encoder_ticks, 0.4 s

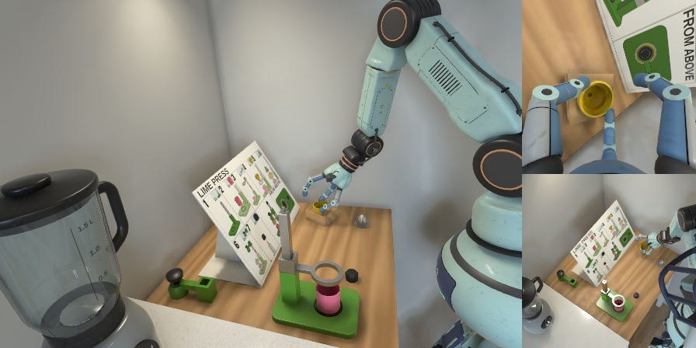R joints 42 33 126 104 35 -92, 428 -228 909, 61 14 -78, 57 -77 31, 69, tips 0 -40 147, 42 24 146, -34 21 147. Torso joints 305. Base. Camera 245 676 1402, 36 -85 -38, -93 -34 -11
2523,2426,3486,3235,2446,999,69,0,-40,147,42,24,146,-34,21,147,305,0,0,2048

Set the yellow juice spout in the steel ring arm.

2525,2400,3490,3202,2442,1036,55,0,-34,146,41,24,146,-28,13,145,305,0,0,2048
